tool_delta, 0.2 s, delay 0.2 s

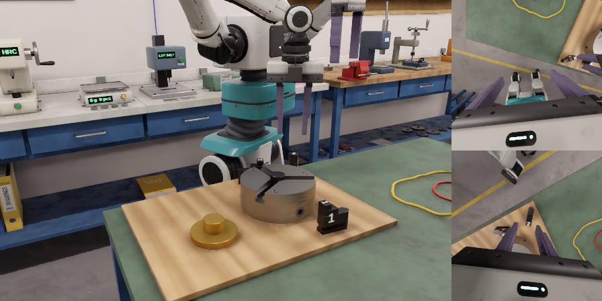R 160 257 876, -1 100 0, 99 1 -17, 48. L 335 101 1061, 0 100 0, -63 0 -78, 128. Base. Camera 394, -1 33 94, 100 3 0

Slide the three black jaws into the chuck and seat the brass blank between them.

R507508537499500508494 L500500500500500500500 B500500500
